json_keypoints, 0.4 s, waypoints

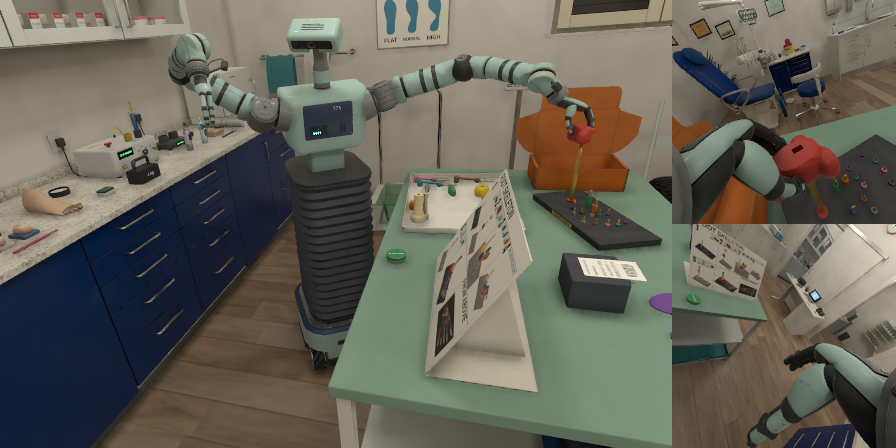R 392 -400 396, 0 0 -100, 100 0 0, 81, tips 13 -10 103, 18 89 104, 3 90 105. L 575 685 250, 42 -9 -90, -21 -98 0, 33, tips 12 -14 105, 18 -61 105, 3 -59 106. Base. Camera 1611 -334 600, -88 19 -44, 25 97 -8
{"right": {"points": [391.9, -400.6, 516.4, 341.6, -400.3, 396.4, 442.2, -400.3, 396.4], "thumb": [12.6, -10.4, 103.3], "index": [17.8, 89.0, 104.3], "middle": [3.4, 89.6, 105.3]}, "left": {"points": [524.4, 694.9, 358.8, 569.4, 658.6, 250.3, 580.4, 710.4, 250.5], "thumb": [11.8, -14.5, 104.6], "index": [17.7, -61.0, 105.1], "middle": [2.8, -59.1, 105.7]}, "base": [0.0, 0.0, 0.000]}

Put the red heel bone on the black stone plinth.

{"right": {"points": [391.8, -401.0, 516.4, 341.5, -400.4, 396.4, 442.1, -400.5, 396.4], "thumb": [12.6, -10.3, 103.3]}, "left": {"points": [523.8, 694.8, 349.8, 570.4, 665.5, 241.5, 578.4, 703.2, 241.6], "thumb": [15.2, -43.9, 95.1], "index": [16.8, -41.3, 99.0], "middle": [3.3, -47.4, 101.3]}}
